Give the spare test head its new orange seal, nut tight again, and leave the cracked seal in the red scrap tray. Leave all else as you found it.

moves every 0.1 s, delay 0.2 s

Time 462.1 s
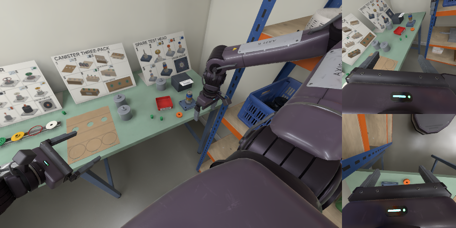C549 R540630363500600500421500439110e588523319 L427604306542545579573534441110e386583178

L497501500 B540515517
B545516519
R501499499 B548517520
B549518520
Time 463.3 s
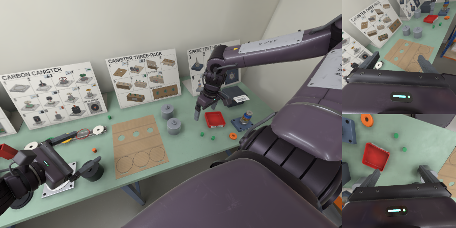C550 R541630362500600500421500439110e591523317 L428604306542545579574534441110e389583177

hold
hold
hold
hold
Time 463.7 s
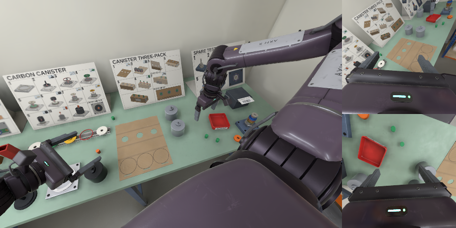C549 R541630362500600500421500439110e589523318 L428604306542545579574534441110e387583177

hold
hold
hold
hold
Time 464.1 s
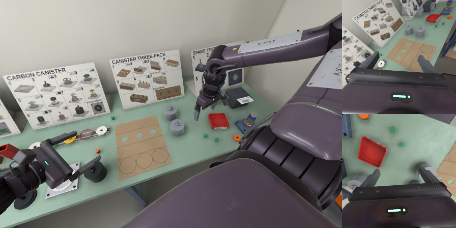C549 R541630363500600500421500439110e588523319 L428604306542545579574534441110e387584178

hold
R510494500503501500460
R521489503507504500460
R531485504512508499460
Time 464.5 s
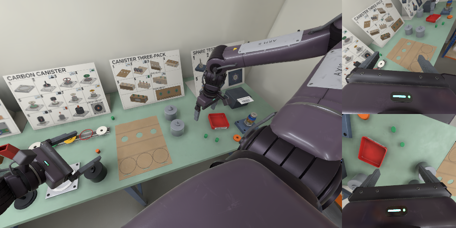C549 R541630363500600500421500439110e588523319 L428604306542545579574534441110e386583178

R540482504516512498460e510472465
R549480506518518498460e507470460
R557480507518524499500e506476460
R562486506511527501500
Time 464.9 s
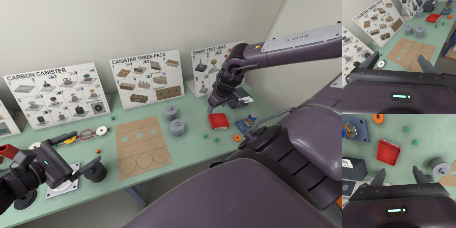C549 R556624365503598520413513453069e593515306 L428604306542545579574534441110e386584178

R563493504503527503500
R561501503494526506500
R556506501487523508500
R547509499485517509500
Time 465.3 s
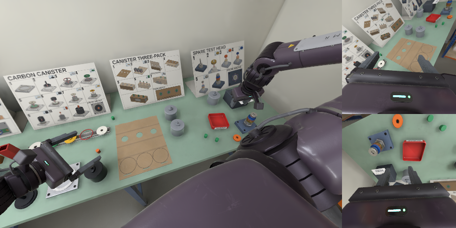C549 R583619369512595528401514494050e596508293 L427604307542545579574534441110e386584179

R537509497486512509500
R527507497489508506500
R519505498493504504500
R509502498497501502500
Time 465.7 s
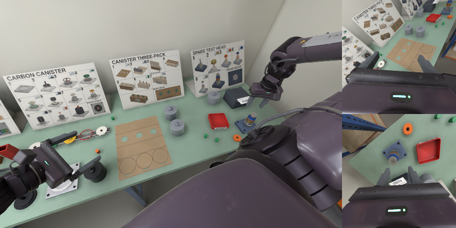C549 R603623368502600505401502516050e597513298 L427604306542545579574534441110e386584178

R503499498
hold
hold
hold
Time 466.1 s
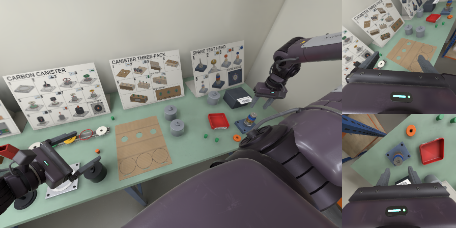C549 R607624368500600500402500518050e597516302 L427604306542545579574534441110e386583178

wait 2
R499499498
R499498497
hold
R500499498
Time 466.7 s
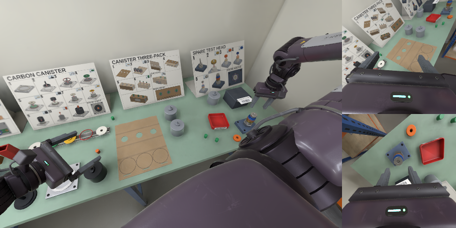C549 R606624368500600500402500518050e597515302 L427604306542545579574534441110e386584178

hold
hold
R500509496
R500520494
R500525494
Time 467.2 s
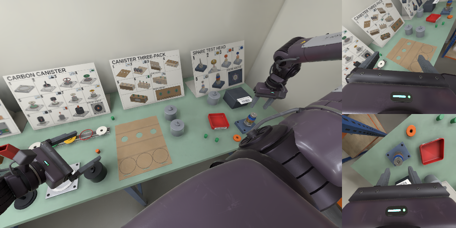C549 R607624368500600500402500518050e597515301 L427604306542545579574534441110e386584178

R500524494500500500500
R500520496
R500514498
R500507498
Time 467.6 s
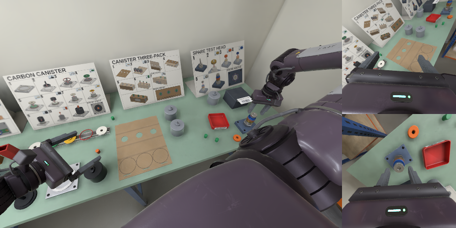C549 R607634366500600500402500518050e598520303 L427604306542545579574534441110e386584178

R500501498
hold
hold
R500499499500500500460
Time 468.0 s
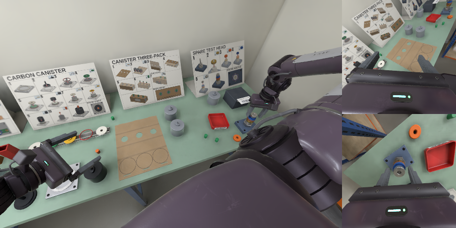C549 R607638366500600500402500518050e599522304 L427604306542545579574534441110e386584178

R500499499500500500460
R500499498500500500460
hold
R500499499500500500462
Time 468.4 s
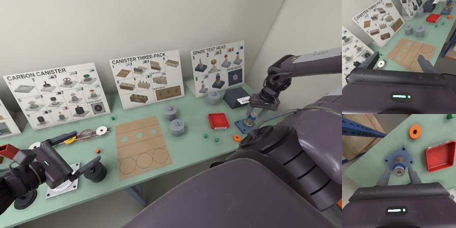C549 R607638366500600500402500518045e599522305 L427604306542545579574534441110e386584178

hold
R500499499500496500500
R500499499500477500500e493493505
R500499499500456500500
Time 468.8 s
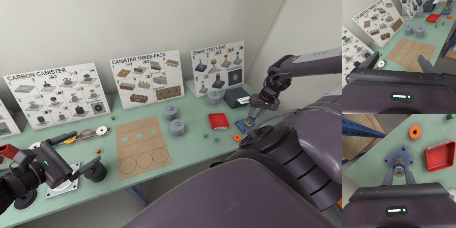C549 R607638366500600500402500517031e599523305 L427604306542545579574534441110e386584178

R500499499501447500500
R500499499501446500500
R500499499500445499500
R500499498500445499500
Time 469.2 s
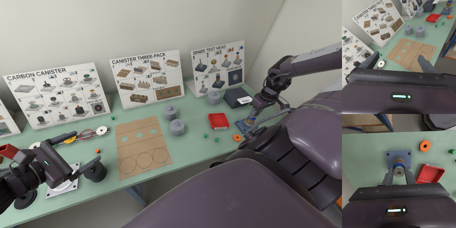C549 R607638366500600500411500454031e596519307 L427604306542545579574534441110e386584178

R500499498501446500500e485490511
R499499498501446500500
R499499498501446499500
R499499498501446499500
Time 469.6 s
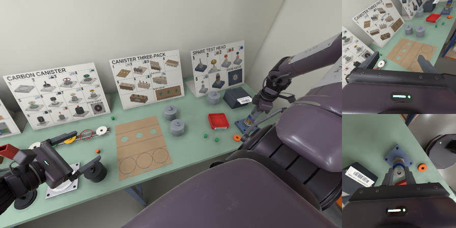C549 R607638366499600500475500403031e590515311 L427604306542545579574534441110e386584178

R499499498500446500500
R499499498500446500500
R499499498500446500500e481497513
R499499497500446500500
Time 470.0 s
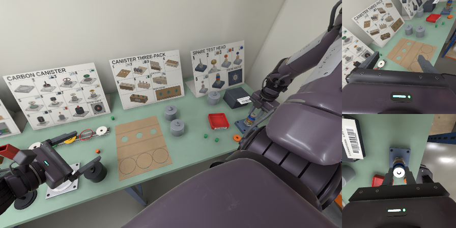C549 R607638366500600500555500417031e583512316 L427605306542545579574534441110e386584178

R500499497500446500500
R500499497500445500500
R500499497500446500500e480503514
R500499497500446500500
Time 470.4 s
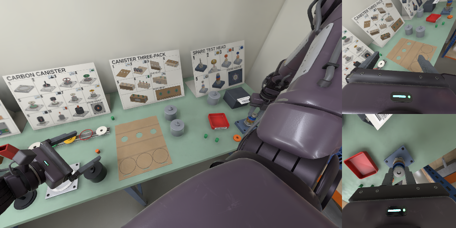C549 R607638366500600500599500486031e575510321 L427604306542545579574534441110e386583178

R500499497500446500500
R500499497500446500500
R500499497500446500500
R500499497500446499500e481510514
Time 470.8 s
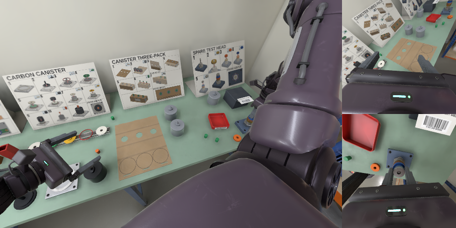C549 R607638366500600500577500564031e567512327 L427604306542545579574534441110e386583177

R500499498500446499500
R501499498500446500500e492506506
R501499498500446500500e500501501
R501499498500450500500e500500500
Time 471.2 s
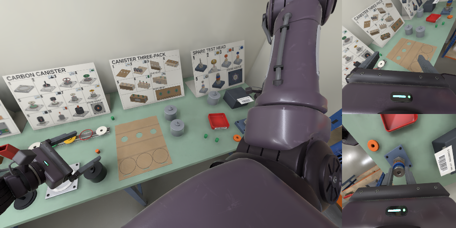C549 R607638366500600500504500600031e560516332 L427604306542545579574534441110e386583177

R501499498500469500500
R500499498500489500500
hold
hold
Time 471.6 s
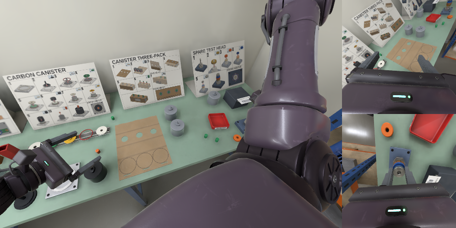C549 R607638366500600500448500585031e559516333 L428604306542545579574534441110e386583178

R500499498501501500511
hold
R500499498500500500500
hold
hold
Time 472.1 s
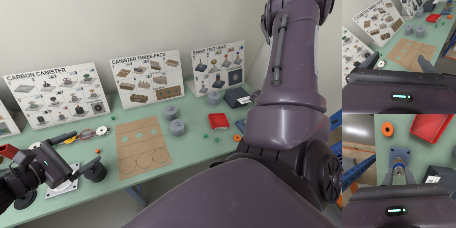C549 R607638365500600500448500585031e559516332 L428604306542545579574534441110e386583178

hold
R500499500500504500500
R500499500500523500500
R500499499500544500500
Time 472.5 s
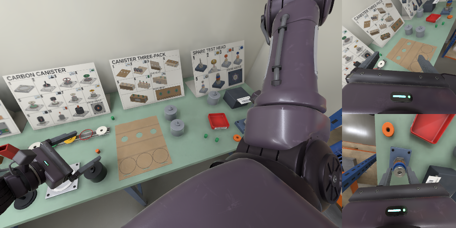C549 R607638365500600500448500585042e559516333 L427604306542545579574534441110e386583178

R500498498501553500500
R500498498501554500500
R500499498500554500500
R500499499500554500500
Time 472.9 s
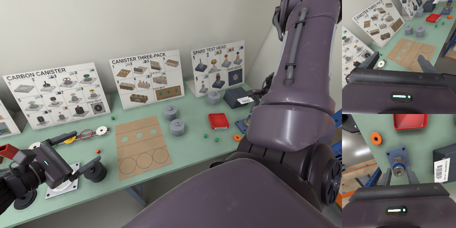C549 R607638366500600500501500600042e564513329 L428604306542545579574534441110e386583178

R499499499500554500500
R500499498500555500500
R500499498500554500500
R500499499500554500500
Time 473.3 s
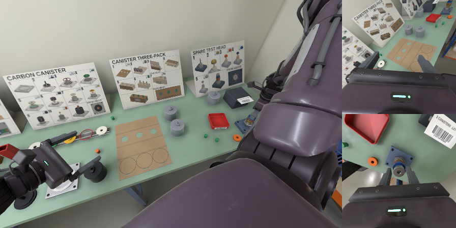C549 R607638366500600500575500566042e573511323 L427604306542545579574534441110e386583178

R500499499500554500500e514502491
R500499499500554500500
R500499499500554500500
R500499499500554500500
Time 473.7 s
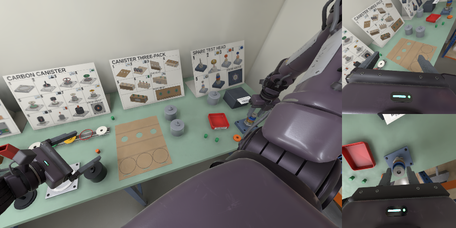C549 R607638366500600500599500488042e580511318 L427604306542545579574534441110e386584178

R500499498500554500500
R500499498500554500500
R500499498500554500500
R500498499500554500500
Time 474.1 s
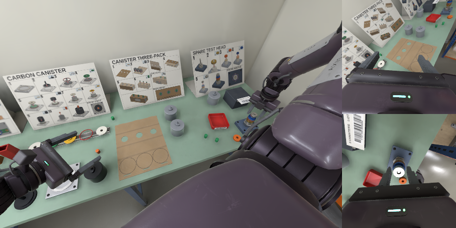C549 R607638366500600500558501418042e588513312 L427604306542545579574534441110e386584178

R499499499499554500500
R500499499499554500500
R500499498500554500500e509509494
R500499498500554500500
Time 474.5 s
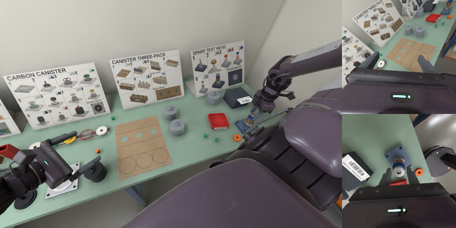C549 R607638366500600500478500402042e594518308 L427604306542545579574534441110e386584178

R499499498500554500500
R500499498500554500500
R500499499500554500500
R500499499500550500500
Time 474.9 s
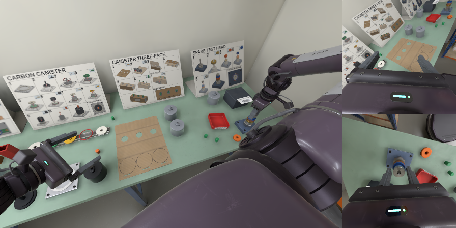C549 R607638366500600500413500451042e599522305 L427604306542545579574534441110e386583178

R500499499500531500500
hold
R499499498500501500500
hold
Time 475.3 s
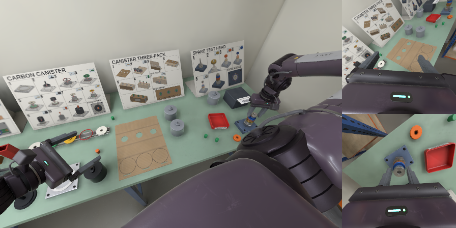C549 R607638366500600500401500517042e602526302 L427604306542545579574534441110e386584178

R500499498500500500460
R500499498500500500460
R500499499500500500460
R500499499
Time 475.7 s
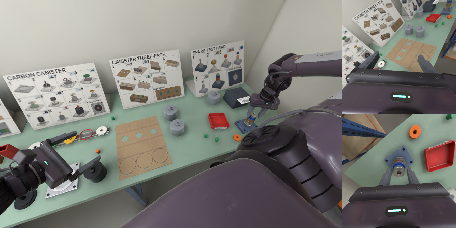C549 R607638366500600500402500518042e602526302 L427604306542545579574534441110e386584178

R500499498500500500468
hold
R500499498501496500500
R500499498501477500500
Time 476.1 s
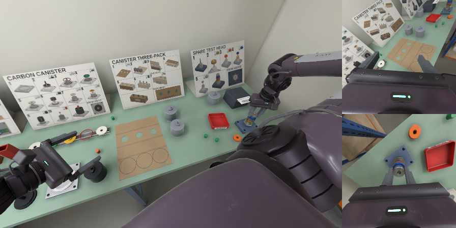C549 R607638366500600500402500518031e602526302 L427604306542545579574534441110e386583178

R500499498500456500500
R500499498500447500500
R500499498500446500500
R500499498500446499500e488489510
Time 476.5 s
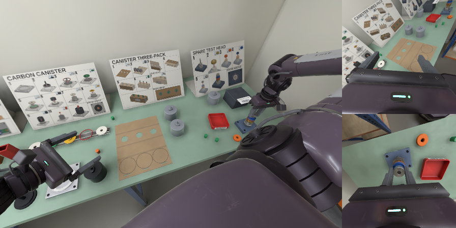C549 R607638366500600500404500473031e600524303 L427604306542545579574534441110e386584178

R500499498500445499500
R500499498500445499500
R500499498500446500500
R500499498500446500500
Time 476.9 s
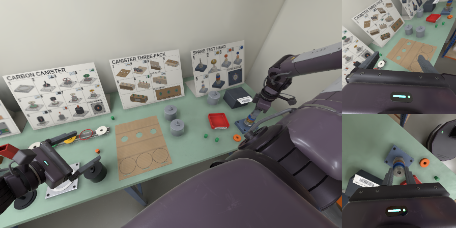C549 R607638366500600500456500410031e596519306 L427604306542545579574534441110e386583178

R500499498500446500500
R500499498501446500500
R500499498501445500500
R500499498500445500500e482492513
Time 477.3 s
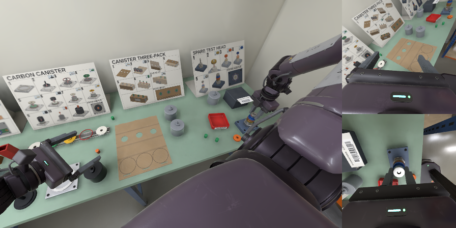C549 R607638366500600500536500407031e591515310 L427604306542545579574534441110e386583178

R500499498500446500500
R500499498500446500500
R500499498501446500500
R500499497501446500500
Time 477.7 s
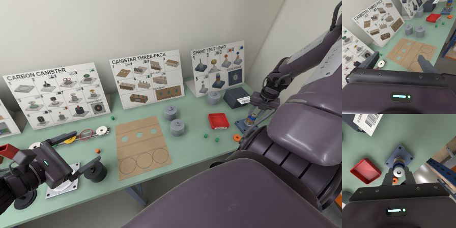C549 R607638366500600500594500465031e584512315 L427604306542545579574534441110e386583178

R500499497500446499500
R500499497500446499500
R500499497500446499500e479503516
R500499498500445500500
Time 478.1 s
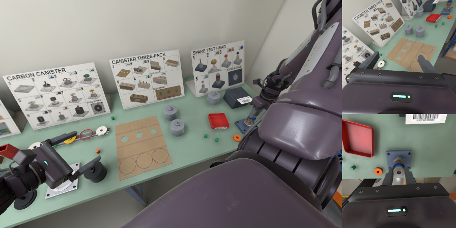C549 R607638366500600500589500546031e576510320 L427604306542545579574534441110e386583178

R500499498500445500500
R500499498500446499500
R500499498500446499500
R500499498500446500500
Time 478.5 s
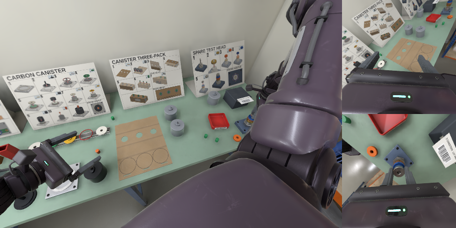C549 R607638366500600500525500597030e568511326 L427604306542545579574534441110e386583178

R500499498500450500500
R500499498500469500500
hold
hold
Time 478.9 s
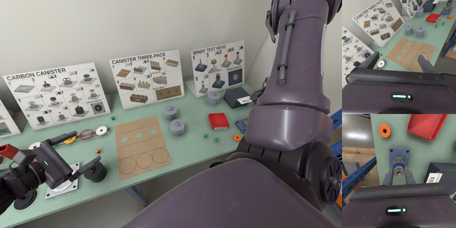C549 R607638366500600500451500587030e561515331 L427604306542545579574534441110e386583178

R500499498500500500500
R500499498500500500512
hold
hold
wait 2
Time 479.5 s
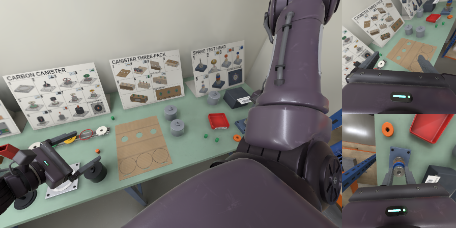C549 R607638366500600500448500585030e560515332 L428604306542545579574534441110e386583178

R500499499
R500499499500503500500
R500499499500523500500
R500499499501544500500
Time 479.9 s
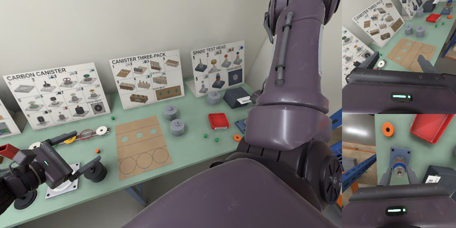C549 R607638366500600500448500585042e560515332 L428604306542545579574534441110e386583178

R500499499501553500500e513493490
R500499498500554500500
R500499498500554500500
R499498499500554500500
